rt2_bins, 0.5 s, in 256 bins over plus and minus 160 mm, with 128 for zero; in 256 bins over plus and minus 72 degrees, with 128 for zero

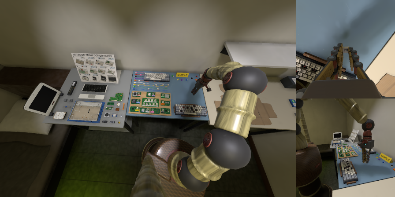R 675 42 82, 1 0 -100, 80 -60 1, 15. Base. Camera 36 221 919, 40 21 -90, 46 -89 0

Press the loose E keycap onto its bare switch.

0 35 147 127 127 127 189 236 128 128 128
